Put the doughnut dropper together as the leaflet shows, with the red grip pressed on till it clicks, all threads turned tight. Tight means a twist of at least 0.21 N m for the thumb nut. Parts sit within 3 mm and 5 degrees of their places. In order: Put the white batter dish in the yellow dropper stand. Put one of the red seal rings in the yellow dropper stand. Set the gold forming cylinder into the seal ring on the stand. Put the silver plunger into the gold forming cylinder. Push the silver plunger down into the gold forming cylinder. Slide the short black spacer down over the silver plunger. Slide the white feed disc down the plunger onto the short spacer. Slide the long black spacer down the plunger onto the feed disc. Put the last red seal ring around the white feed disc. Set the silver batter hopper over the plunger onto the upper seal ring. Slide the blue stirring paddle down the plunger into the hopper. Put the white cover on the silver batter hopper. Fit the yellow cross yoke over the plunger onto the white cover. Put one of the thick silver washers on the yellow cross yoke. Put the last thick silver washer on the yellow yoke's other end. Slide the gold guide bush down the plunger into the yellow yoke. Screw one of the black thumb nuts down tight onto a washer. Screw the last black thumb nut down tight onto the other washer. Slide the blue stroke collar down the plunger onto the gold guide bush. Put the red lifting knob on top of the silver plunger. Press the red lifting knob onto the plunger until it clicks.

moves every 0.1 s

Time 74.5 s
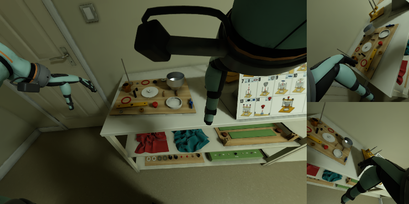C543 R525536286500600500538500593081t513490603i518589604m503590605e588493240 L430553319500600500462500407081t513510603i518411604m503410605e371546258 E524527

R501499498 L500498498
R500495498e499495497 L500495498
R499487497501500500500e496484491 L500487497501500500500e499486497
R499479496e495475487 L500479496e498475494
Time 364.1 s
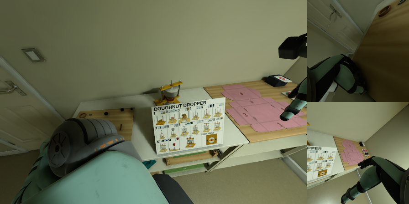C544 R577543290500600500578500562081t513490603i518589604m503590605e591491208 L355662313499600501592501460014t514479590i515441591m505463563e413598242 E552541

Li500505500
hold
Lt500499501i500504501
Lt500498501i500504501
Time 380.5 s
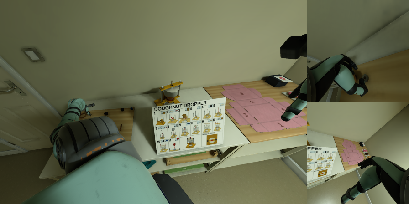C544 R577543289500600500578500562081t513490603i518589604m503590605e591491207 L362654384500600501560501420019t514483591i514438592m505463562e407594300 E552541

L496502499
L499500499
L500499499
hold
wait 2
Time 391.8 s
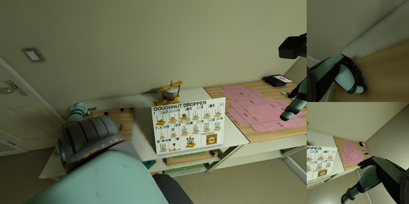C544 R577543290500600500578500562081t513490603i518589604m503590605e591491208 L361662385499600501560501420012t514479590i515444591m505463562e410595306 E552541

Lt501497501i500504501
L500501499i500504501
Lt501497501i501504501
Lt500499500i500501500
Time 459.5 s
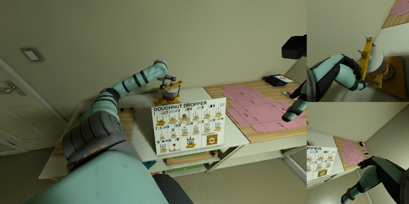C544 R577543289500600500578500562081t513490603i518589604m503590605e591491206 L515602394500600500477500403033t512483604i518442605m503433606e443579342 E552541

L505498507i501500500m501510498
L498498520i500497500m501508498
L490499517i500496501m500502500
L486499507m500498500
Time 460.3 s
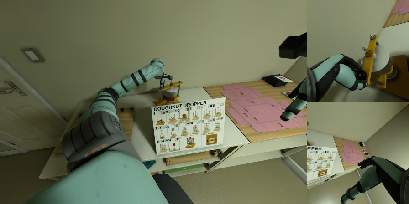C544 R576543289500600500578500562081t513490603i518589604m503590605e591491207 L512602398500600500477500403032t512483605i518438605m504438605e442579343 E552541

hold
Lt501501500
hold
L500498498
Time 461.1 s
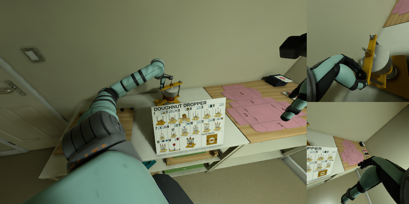C544 R577543289500600500578500562081t513490603i518589604m503590605e591491207 L512602398500600500477500403028t513481605i518440605m504441606e442578342 E552541

Lt500495500i500505500m500505500
Lt500495500i499500500m500500499
Lt501491498i499506499m500504499
Lt503473490i499518494m500510496
L500498498500501500500t506459478i499529487m500517493
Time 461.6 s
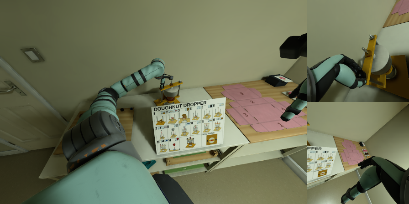C544 R577543289500600500578500562081t513490603i518589604m503590605e591491206 L512602398500600500477500403022t513477604i518443605m503442605e442579343 E552541

L499498498500506500500t504464482i499525489m501515494
L499497499500512500500t503469485i499521491m501513495e496504497
L499497499501515500500t503467484i497522491m501513495
L500497499501516499500t503463480i494523490m501515494
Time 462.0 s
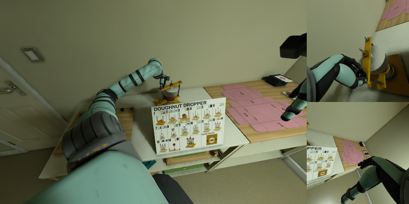C544 R577543289500600500578500562081t513490603i518589604m503590605e591491206 L512602398500600500460500408019t516476604i522445605m503444605e440580341 E552541

L499497499500515499500t503460476i495526487m501516493
L499497499500515500500t502459474i493525487m501516492
L499497499500515500500m501517492
L498497500500515500500t501460475i495525487m502517492
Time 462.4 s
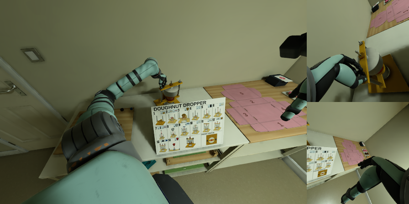C544 R576543289500600500578500562081t513490603i518589604m503590605e590491207 L511602397500600500440500420016t518474603i521447604m501444605e438580341 E552541

L498497500500516500500
L498497500500516500500
L498497500500515500500t498461476
L498497499500514500500
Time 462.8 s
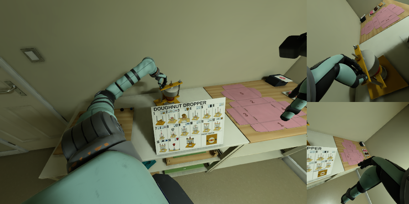C544 R576543289500600500578500562081t513490603i518589604m503590605e590491207 L511602397501600500423500436015t521473603i518446604m501445604e438581340 E552541

L498497499500509500500
Lt494462476i498527486
hold
hold
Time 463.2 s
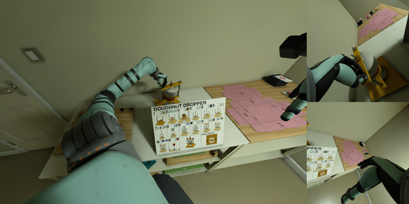C544 R576543289500600500578500562081t513490603i518589604m503590605e590491207 L511602397501600500420501440015t521473603i519446604m501445604e438581340 E552541

L499497499500506501500t493462476m503516492
L499497499500512501500
L499497499500514500500
L499497499500513500500t491462476
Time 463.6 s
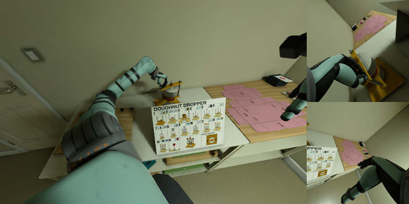C544 R576543289500600500578500562081t513490603i518589604m503590605e590491207 L512602397501600500411500454015t521474603i519446604m502445605e439581341 E552541

L499497499500508500500
hold
hold
L499497500500501501500
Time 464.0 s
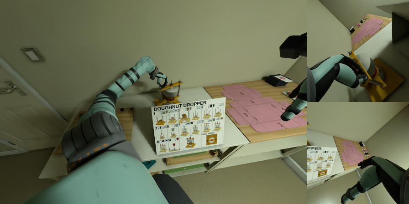C544 R576543289500600500578500562081t513490603i518589604m503590605e590491207 L512602397501600500409501458016t520474603i519446604m502444605e440581341 E552541

hold
L499497500500502500500
L499497500500507500500
L499497500500512501500e509502502
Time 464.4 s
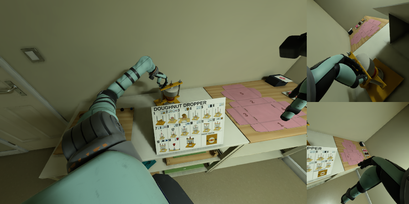C544 R576543289500600500578500562081t513490603i518589604m503590605e590491207 L512602398500600500407500464016t520474603i519446604m502444605e440581341 E552541

L499497500500514501500
L499497500500513500500
L499497500500509500500
hold
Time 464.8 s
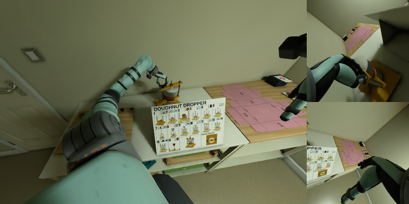C544 R577543289500600500578500562081t513490603i518589604m503590605e590491207 L512603398501600500403501478016t521474603i519446604m502444605e443581342 E552541

hold
L499497500t493468483i498520491m502514494
Lt496489496i499506498m500505498
Lt501501500i501499500m499500500
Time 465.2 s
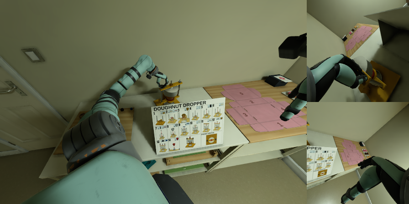C544 R576543289500600500578500562081t513490603i518589604m503590605e590491207 L512603398500600500402500478017t520475603i518446604m503444605e443581343 E552541

Lt501501500i501498500m499499500
Lt500501500i501498500m499498500
Lt499501500i500498500m500498500
Lt497506500i500495500m500495500
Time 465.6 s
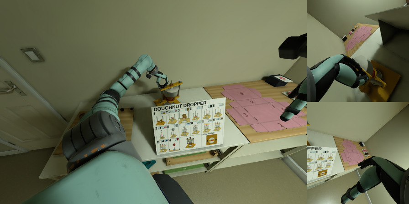C544 R576543289500600500578500562081t513490603i518589604m503590605e591491207 L511602398500600500402500479023t522477604i519442605m502441605e444581342 E552541

Lt493514500i499487500m501490500
Lt490515500i499487500m501492500
Lt493508500i499494500m501496500
Lt497501500i499501500
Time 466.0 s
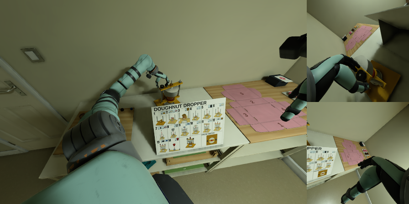C544 R577543289500600500578500562081t513490603i518589604m503590605e591491206 L511602398500600500402500479045t513490604i518431605m503433605e444581342 E552541

hold
Lt500498501
hold
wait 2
L500497498
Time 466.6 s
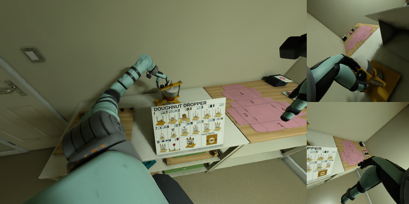C544 R577543289500600500578500562081t513490603i518589604m503590605e591491206 L511602398500600500402500478042t513488605i517433605m503433605e444581342 E552541

L499489498
L496481499500499500500
L487484500500496500500
L476491501500493500500
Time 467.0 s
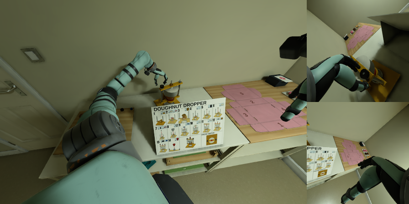C544 R577543289500600500578500562081t513490603i518589604m503590605e590491206 L507597398500600500403500474042t513488605i517433605m503433605e441578342 E552541

L464500502500490500500
L455509503500488500500
L453518501500490500500
L455523499500493500500e478517479
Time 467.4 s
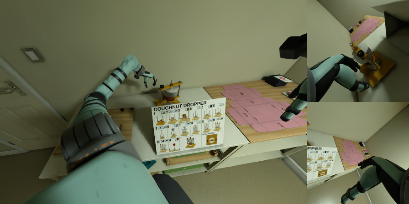C544 R577543289500600500578500562081t513490603i518589604m503590605e591491207 L488603399501600500408501460042t513488605i517433605m503433605e429580335 E552541

L457526498500496501500e483519479
L459529497500498501500
L459530497
L459530497
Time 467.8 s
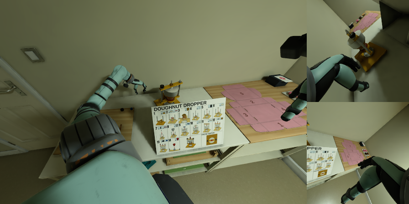C544 R577543289500600500578500562081t513490603i518589604m503590605e591491206 L470616398501600500410500457042t513488605i517433605m503433605e422587326 E552541

L459530496500499501500
L459530496
L459530496
L459530496
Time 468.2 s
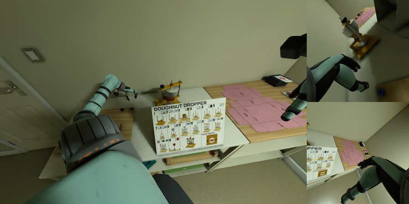C544 R577543289500600500578500562081t513490603i518589604m503590605e591491207 L451631397501600500410500456042t513488605i517433605m503433605e419593319 E552541

L460530496
L461530497500499501500
L463527497
L467524497
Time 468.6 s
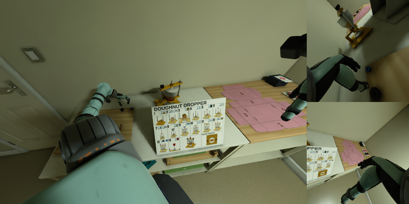C544 R577543289500600500578500562081t513490603i518589604m503590605e591491207 L434644396500600499410500456042t513488605i517433605m503433605e419595316 E552541

L475518497501499500500
L484512498
L491507498
L495503499500500501500
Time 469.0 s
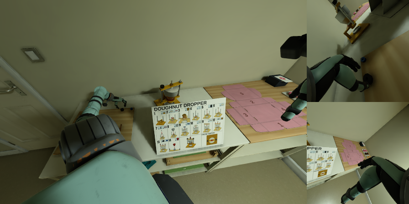C544 R577543289500600500578500562081t513490603i518589604m503590605e591491207 L428650395501600500411501455042t513488605i517433605m503433605e420596317 E552541

L498500499
hold
hold
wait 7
L500506497
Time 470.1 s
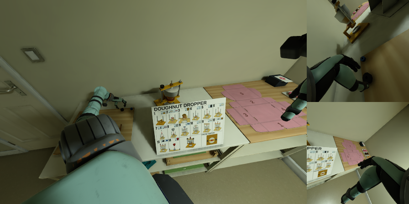C544 R577543289500600500578500562081t513490603i518589604m503590605e591491207 L428650396500600500411500455042t513488605i517433605m503433605e421596318 E552541

L499514496
L499513497
L500510498
L500506499
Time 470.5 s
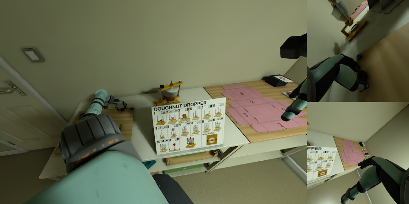C544 R577543289500600500578500562081t513490603i518589604m503590605e591491207 L427657395500600500411500455042t513488605i517433605m503433605e423597319 E552541

L500503499
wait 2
L500498498
hold
Lt500498499i500502500m500503500
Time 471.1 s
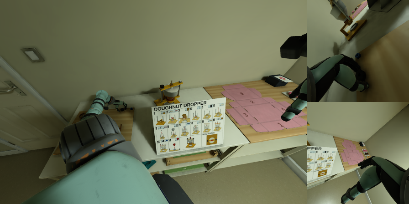C544 R577543289500600500578500562081t513490603i518589604m503590605e591491207 L427658395500600500411500455042t513488605i517433605m503433605e423597319 E552541

Lt500492499i500508500m500508500
Lt500494500i500506501m500506500
Lt500496500i500502500m500501500
Lt499500500i500501500m500501500
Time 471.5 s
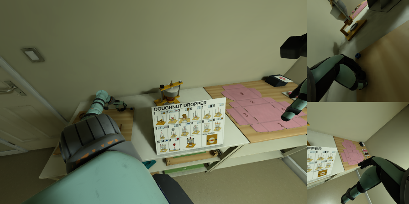C544 R577543289500600500578500562081t513490603i518589604m503590605e591491207 L427658395500600500411500455030t513482604i517439605m503439605e423597319 E552541

Lt499497500i500505500m500505500
Li500504500m500505500
Lt500496500i500505500m500505500
Lt501498500i500501500m501500500
Lt501493499i500504499m500501499
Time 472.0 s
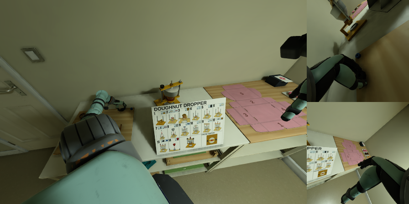C544 R577543289500600500578500562081t513490603i518589604m503590605e591491207 L427658395500600500411500455025t512481605i517442606m503443605e423597319 E552541

Lt501488497i500507498m500503499
Lt501487497i500508498
Lt501487497i500510498m500505499
Lt501487497
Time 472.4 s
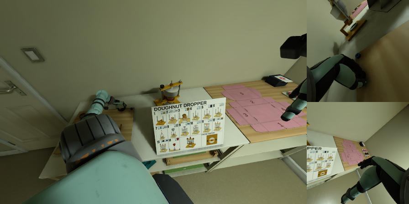C544 R577543289500600500578500562081t513490603i518589604m503590605e591491207 L427658395500600500411500455023t513479604i518443605m503443605e423597319 E552541

Lt501491498i500507498m500504499
hold
hold
L506487502500499500500
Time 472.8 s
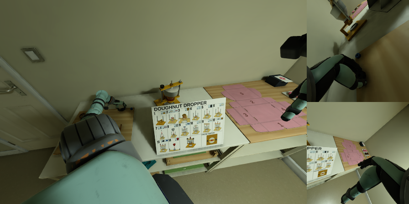C544 R577543289500600500578500562081t513490603i518589604m503590605e591491207 L427658395500600500411500455023t513479604i518444605m503443605e423597319 E552541

L514475506500498500500
L524468508500497500500
L532465509500495500500
L537465509500495500500e501499502
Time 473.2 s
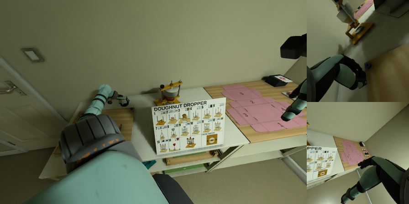C544 R577543289500600500578500562081t513490603i518589604m503590605e591491207 L437646399499600500413499450023t513479604i518444605m503443605e421596318 E552541

L540466509501495499500t501488497i499507498e504499506
L540467509501495499500t501487497i499508498m501504498e505495509
L540467508500496499500t501486497e506492512
L540467508500496499500i499509498e508491515
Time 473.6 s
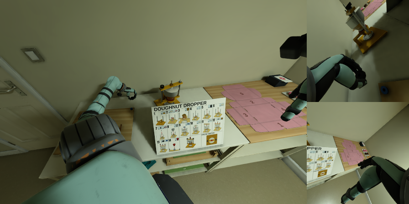C544 R577543289500600500578500562081t513490603i518589604m503590605e591491207 L455632404499600500417499444023t513479604i518444605m504443605e423594321 E552541

L540467508500495499500m500505499e510491516
L540467508500495499500
L541468508500495499500
L543470507500495500500t501489497i500507498m500504499
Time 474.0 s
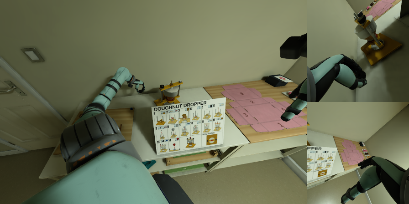C544 R577543289500600500578500562081t513490603i518589604m503590605e591491207 L473618408500600500422500438023t513479604i517444605m503443605e428589329 E552541

L544472507501494500500t501491498i500506499
L545475506501490499500t501489497i500507498
L547478506500485499500t501488497i500508498
L548481505500484499500t501486496i500509497m500505498e532494518
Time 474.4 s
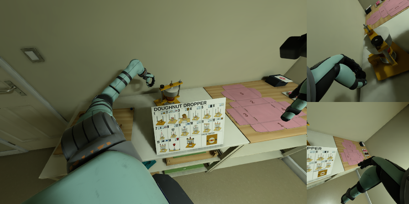C544 R577543289500600500578500562081t513490603i518589604m503590605e591491206 L493608412500600499432499426023t513479604i518444605m503443605e437583338 E552541

L549482505501484499500e537496517
L549483504501484500500e540495516
L549484504500484500500
L549484504500484499500
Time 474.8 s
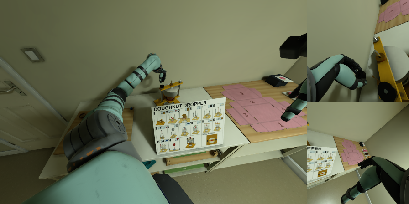C544 R577543289500600500578500562081t513490603i518589604m503590605e591491206 L515601415499600499452499412023t513479604i518444605m503444605e455581345 E552541

L548485503501484499500
L542487502501485500500
L535490501501487500500
L527493499500492499500
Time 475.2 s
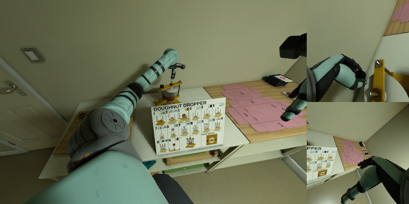C544 R576543289500600500578500562081t513490603i518589604m503590605e590491206 L534596417499600500473500404023t513479604i518444605m503444605e474576348 E552541

L519495497500497499500
L512498497501499500500t501491498i499506499m501503499
L507499497
hold
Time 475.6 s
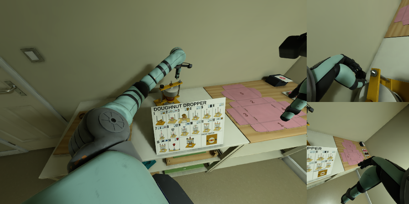C544 R576543289500600500578500562081t513490603i518589604m503590605e590491206 L540596417500600500477500403023t513479604i518443605m504443605e480575348 E552541

hold
hold
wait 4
L506500496
L512502495500500499500
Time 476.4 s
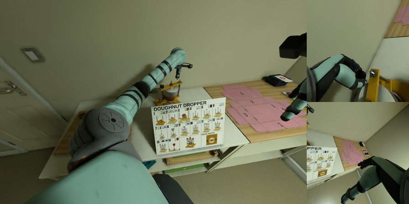C544 R576543289500600500578500562081t513490603i518589604m503590605e590491206 L542596416500600500476500403023t513479604i518443606m504443605e481575348 E552541

L513502495
L509501496
L506500497501500500500
L503499497
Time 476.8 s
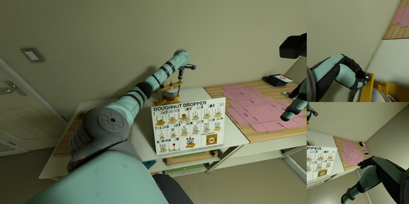C544 R576543289500600500578500562081t513490603i518589604m503590605e590491206 L546598415500600500476501403023t513479604i518443606m504443605e484575347 E552541

L501500498
L500501498
L500502498
L500502498
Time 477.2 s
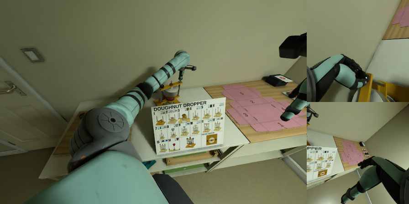C544 R576543289500600500578500562081t513490603i518589604m503590605e590491206 L547599415501600501476501403023t513479604i518443606m504443605e485576347 E552541

L500502498
L499501498
L499500498
hold
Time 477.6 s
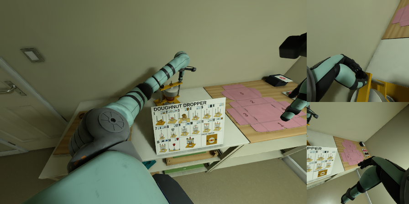C544 R576543289500600500578500562081t513490603i518589604m503590605e590491206 L546600415501600501476501403023t513479604i518443606m504443605e484577347 E552541

hold
L500500498
L500502498
hold
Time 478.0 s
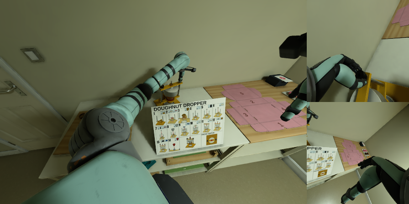C544 R576543289500600500578500562081t513490603i518589604m503590605e590491206 L546601415501600501476501403023t513479604i518444606m504443605e484577347 E552541

Lt502490498m500504499
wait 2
L499497498t501496499i500503499m500502499
L497497498499500501500t499500500i500501500m500501500
L491497499t500501500i500499500m500499500
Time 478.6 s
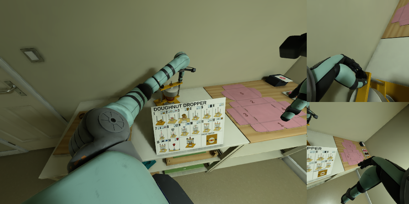C544 R576543289500600500578500562081t513490603i518589604m503590605e590491206 L546601415500600500476500403025t513479604i518442606m504442606e484577347 E552541

L485497499t499502500i500499500m500499500
L485497495t500502500i499499500m500498500
L491498490t500503500i499500499m500497500
L501498490m500497500
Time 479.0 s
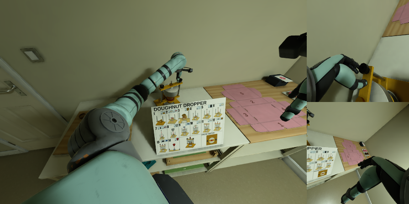C544 R576543289500600500578500562081t513490603i518589604m503590605e590491206 L541601413500600500477500403032t513482604i517434606m504440606e480579347 E552541

L508498493
L513497493i501507499
L515498493i501509499
L515498492i501511499
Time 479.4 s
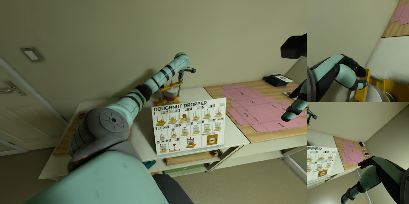C544 R577543289500600500578500562081t513490603i518589604m503590605e591491205 L547601412500600500477500403037t513483604i517434606m503433606e484578346 E552541

L514497491i501513499
L512498492i501512499m501506499
L510498495i500508499m501509498
L505498508i500499500m501510498
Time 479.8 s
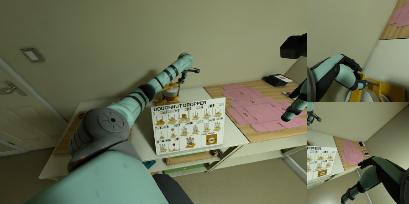C544 R576543289500600500578500562081t513490603i518589604m503590605e590491206 L551601413500600500476500403029t513483604i518445605m504438605e488577346 E552541

L498498520i500495501m501509498
L491498517i500493501m500503499
L486498508m499498500
L483498504t498499500m499497501
